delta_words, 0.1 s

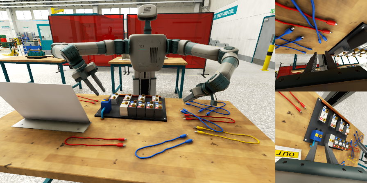R -217 302 788, 45 87 21, 89 -46 4, 34. L 319 379 843, -27 66 70, -94 -2 -34, 34. Base. Camera 1327, 0 36 93, 100 0 0

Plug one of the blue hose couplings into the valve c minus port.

R right 0 tipaway 0 L left 5 down 24 away 5 tipaway 5 ccw 1 tipleft 1 B500500500
